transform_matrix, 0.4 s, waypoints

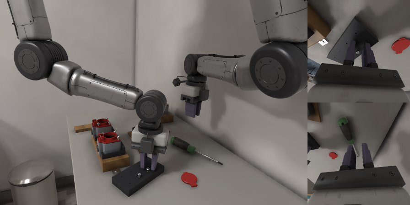R 320 -201 134, 0 0 -100, 90 -43 0, 19. L 98 -116 41, 0 0 -100, 12 -99 0, 19. Base. Camera -353 -271 372, 91 30 -30, 33 -94 4
right matrix: 0.428 0.904 0.003 0.320 0.904 -0.428 -0.003 -0.201 -0.001 0.004 -1.000 0.134; gripper: 0.019
left matrix: 0.993 0.122 -0.002 0.098 0.122 -0.993 0.004 -0.116 -0.002 -0.005 -1.000 0.041; gripper: 0.019
base: 0.000 0.000 0.000

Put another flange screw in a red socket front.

right matrix: 0.428 0.904 0.003 0.320 0.904 -0.428 -0.002 -0.201 -0.001 0.003 -1.000 0.134
left matrix: 0.993 0.121 -0.002 0.098 0.121 -0.993 0.003 -0.117 -0.002 -0.004 -1.000 0.039; gripper: 0.000
